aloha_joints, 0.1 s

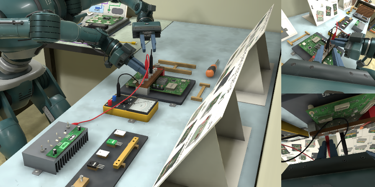R joints 98 -14 -110 94 -145 79 110, 467 184 886, 84 22 -49, -26 97 0, 11. L joints 99 97 -103 127 114 -31 148, 424 273 937, 60 -63 -50, -72 -69 0, 28. Torso joints 290. Base. Camera 1192 -788 1413, -54 71 -46, 80 61 0
[1.723, 1.693, -1.802, 2.224, 1.987, -0.537, 2.585, 0.25, 1.717, -0.243, -1.925, 1.637, -2.535, 1.379, 1.917, 0.10, 0.290, 0.000, 0.000, 0.000]

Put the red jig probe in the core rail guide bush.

[1.722, 1.692, -1.802, 2.223, 1.987, -0.536, 2.585, 0.25, 1.717, -0.242, -1.923, 1.631, -2.527, 1.373, 1.908, 0.25, 0.290, 0.000, 0.000, 0.000]
